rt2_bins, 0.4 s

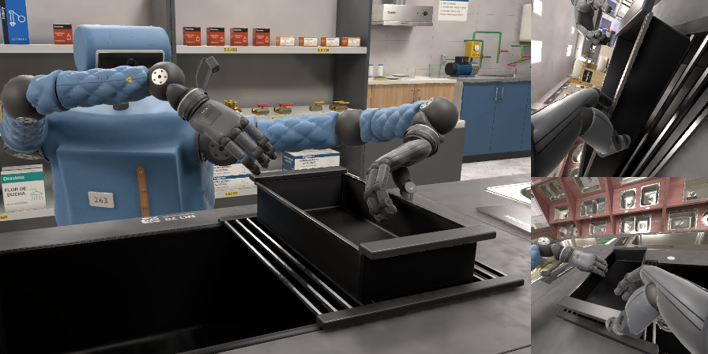R 465 362 334, -32 61 -72, 89 46 0, 44, tips 17 16 124, 26 77 125, 6 77 124, -15 78 121. L 554 597 251, 54 3 -84, -32 93 -17, 24, tips 17 -27 123, 25 -67 125, 6 -67 124, -14 -68 121. Camera 1423 415 533, -97 -4 -25, -5 100 1

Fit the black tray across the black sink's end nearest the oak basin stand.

0 128 128 128 128 128 128 136 128 128 128 128 128 128 128 128 128 128 128 128 138 101 128 128 128 134 191 128 128 128 128 128 128 128 128 128 128 128 128
